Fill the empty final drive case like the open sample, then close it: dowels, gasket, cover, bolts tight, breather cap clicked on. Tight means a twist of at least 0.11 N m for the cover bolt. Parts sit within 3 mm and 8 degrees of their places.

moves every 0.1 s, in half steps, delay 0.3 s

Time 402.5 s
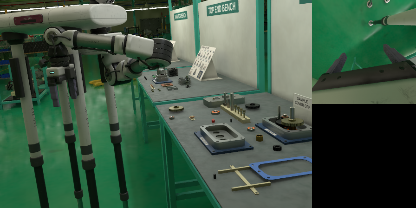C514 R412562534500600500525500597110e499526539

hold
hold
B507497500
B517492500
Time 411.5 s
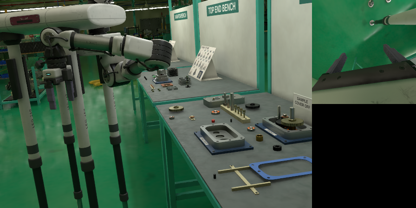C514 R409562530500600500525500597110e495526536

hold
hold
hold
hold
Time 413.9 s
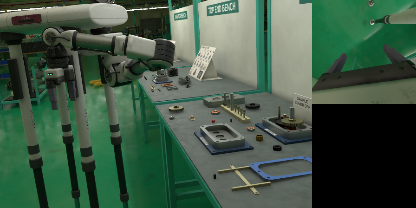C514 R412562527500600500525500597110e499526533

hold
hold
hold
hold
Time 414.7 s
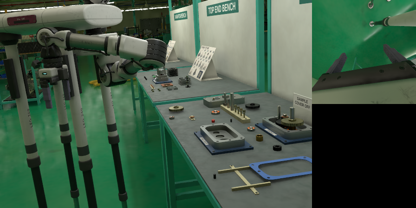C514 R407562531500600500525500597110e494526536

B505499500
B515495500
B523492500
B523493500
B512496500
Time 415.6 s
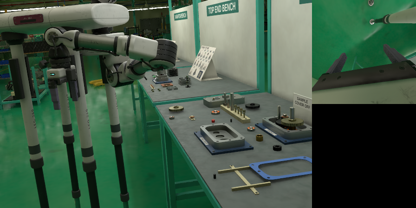C514 R415562526500600500525500597110e502526531

hold
hold
B499500500
B492504500
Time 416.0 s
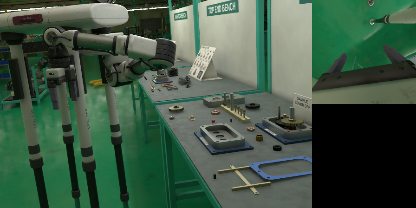C514 R415562526500600500525500597110e502526532

B482509500
B476511500
B481508500
hold
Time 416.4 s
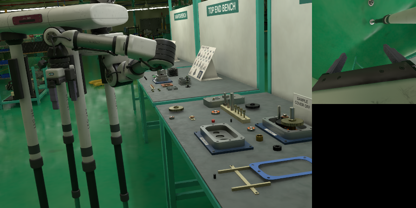C514 R413562527500600500525500597110e499526534

hold
hold
hold
hold
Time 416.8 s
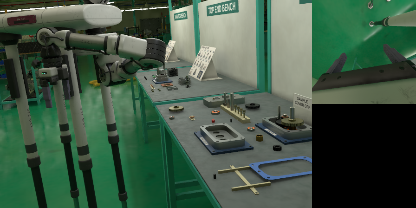C514 R406562532501600500525500597110e494526538

hold
hold
hold
hold
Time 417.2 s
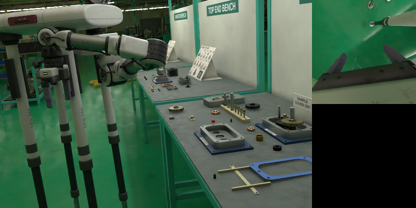C514 R407562532500600500525500597110e495526537

B507496500
B517490500
B524487500
B520489500
hold
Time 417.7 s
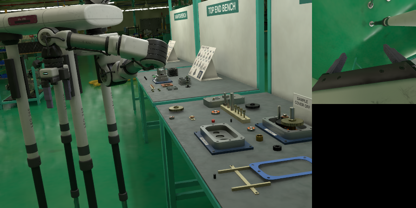C514 R408562531501600500525500597110e497526535

hold
hold
hold
hold
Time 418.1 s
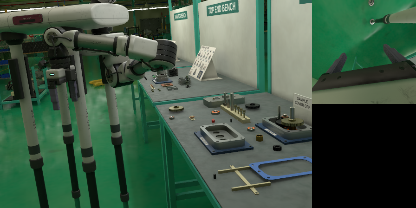C514 R415562525500600500525500597110e502526531

hold
hold
hold
hold
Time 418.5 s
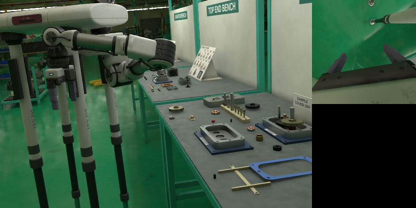C514 R414562525500600500525500597110e501526531

B495503500
B486508500
B479512500
B480511500
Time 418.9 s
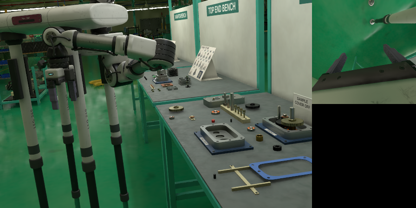C514 R414562526500600500525500597110e501526531

hold
hold
hold
hold
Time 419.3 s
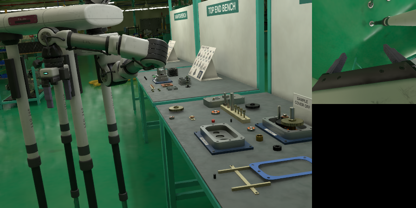C514 R407562532501600500525500597110e495526537

hold
hold
hold
hold
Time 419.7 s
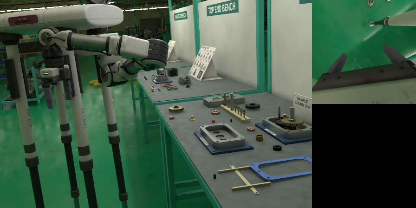C514 R408562531500600500525500597110e495526537

hold
B496502500
B487508500
B480513500
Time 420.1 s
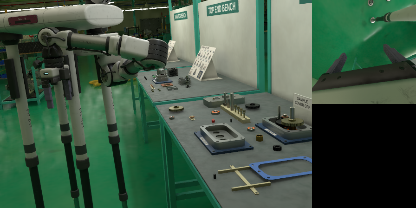C514 R408562531500600500525500597110e495526537

B480512500
B489506500
hold
hold
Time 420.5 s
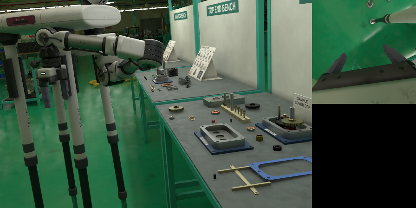C514 R403562536500600500525500597110e491526541

hold
hold
hold
hold
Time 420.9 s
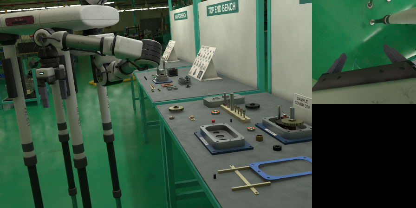C514 R402562537500600500525500597110e489526543

hold
hold
B503498500
B512493500
B520488500
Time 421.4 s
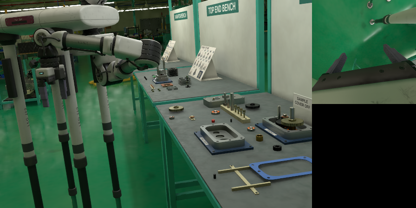C514 R402562537500600500525500597110e489526543

B520488500
B511493500
hold
hold
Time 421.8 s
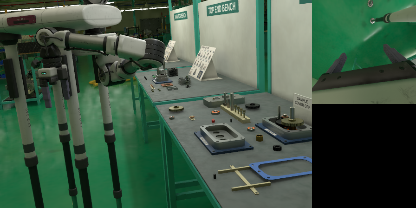C514 R407562533500600500525500597110e493526539

hold
hold
hold
hold
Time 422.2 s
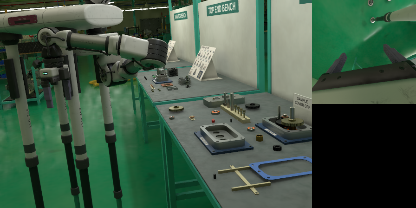C514 R408562531500600500525500597110e495526537

hold
hold
B503498500
B511493500
B519488500
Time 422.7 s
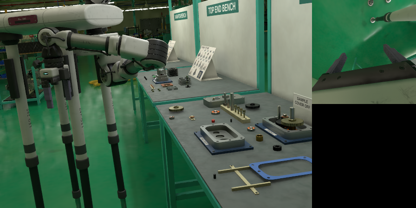C514 R408562531500600500525500597110e495526537

B519488500
hold
hold
hold
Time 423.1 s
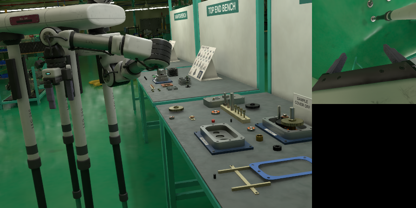C514 R413562525500600500525500597110e500526531

hold
hold
hold
hold
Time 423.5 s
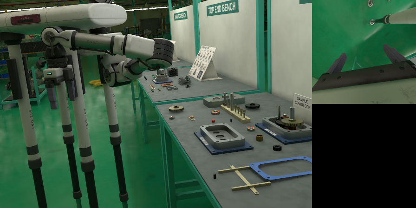C514 R413562526500600500525500597110e500526531

hold
hold
B496502500
B487507500
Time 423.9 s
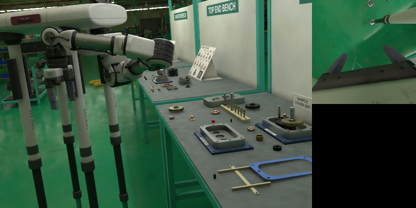C514 R413562526500600500525500597110e500526531

B480510500
B481509500
hold
hold
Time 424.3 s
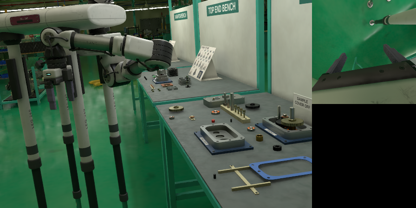C514 R409562529500600500525500597110e496526535

hold
hold
hold
hold
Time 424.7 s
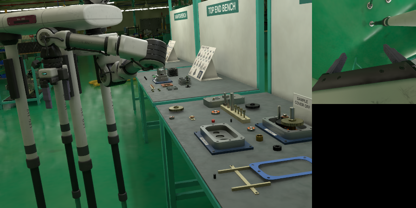C514 R407562531500600500525500597110e494526536

hold
B502499500
B510497500
B520493500
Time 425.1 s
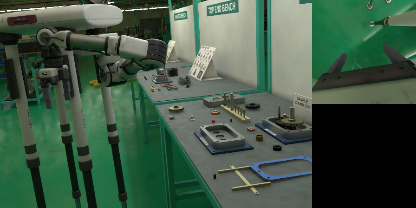C514 R407562531500600500525500597110e494526536

B523492500
B516495500
hold
hold
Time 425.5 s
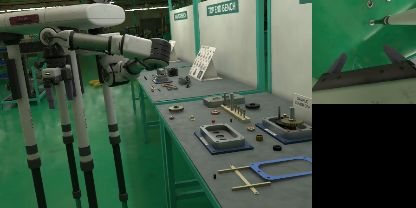C514 R412562528500600500525500597110e498526534

hold
hold
hold
hold
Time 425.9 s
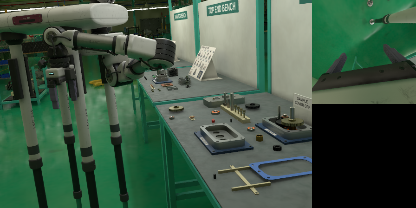C514 R414562526500600500525500597110e502526532

hold
hold
B498501500
B490504500
B481508500
